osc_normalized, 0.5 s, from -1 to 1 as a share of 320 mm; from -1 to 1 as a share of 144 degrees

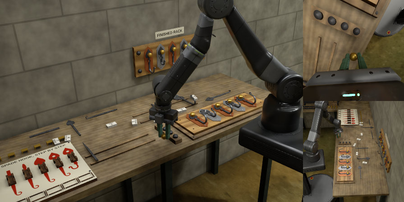R 384 346 867, 0 0 -100, -95 -30 0, 24. Base. Camera -457 1108 1572, 69 -58 -43, -66 -75 -5

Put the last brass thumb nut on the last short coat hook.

[0.061, -0.374, 0.156, 0.000, 0.001, 0.183, 0.71, 0.000, 0.000, 0.000]
